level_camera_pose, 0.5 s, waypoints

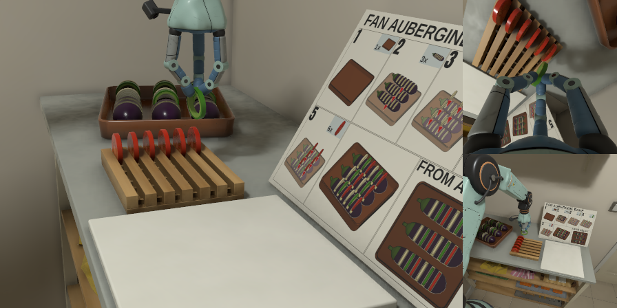R -50 209 924, -1 100 -1, 86 1 52, 5, tips 0 -12 147, 7 7 145, -7 7 145. Base. Camera 346, 1 33 94, 100 -2 0
R487552481499600499586501552005t500500500i500500500m500500500 B500500500

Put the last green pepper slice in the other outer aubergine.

R468552512497600493541508591000t500510495i494492495m506494496
